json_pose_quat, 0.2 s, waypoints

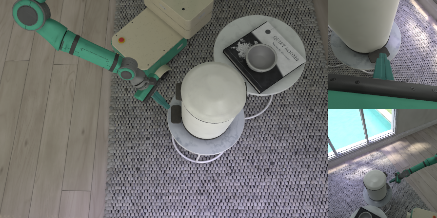R 237 540 581, -14 61 -78, 98 21 -2, 0. Camera 455 859 1740, -16 -26 -95, -72 69 -7
{"arm": {"position": [0.237, 0.540, 0.581], "rotation": [0.265, -0.596, -0.730, -0.204], "gripper": 0.000}}

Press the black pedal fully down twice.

{"arm": {"position": [0.233, 0.545, 0.565], "rotation": [0.272, -0.576, -0.742, -0.210]}}
